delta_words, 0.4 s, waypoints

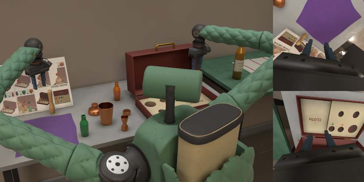R 346 711 1718, 0 100 1, -76 0 -65, 40. L -499 719 1490, 0 100 0, -66 1 -75, 40. Base. Camera 956, 0 45 89, 100 0 0

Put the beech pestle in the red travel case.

R right 6 down 7 away 8 tipnear 1 L right 6 away 8 tipnear 1 B534441423
